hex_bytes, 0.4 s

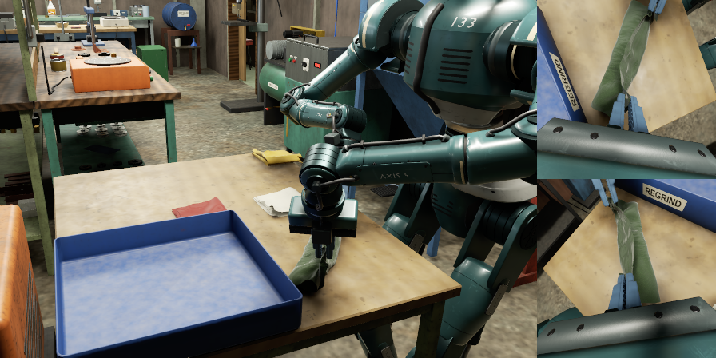R 158 448 944, -14 81 -58, -95 5 29, 2. L 108 446 773, 11 91 40, 98 -3 -19, 8. Base. Camera 518, 1 37 93, 100 -2 0

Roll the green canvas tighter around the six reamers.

7E58BF81E80E840B2DF7A7F974E82180C7F44D8EC0800800800
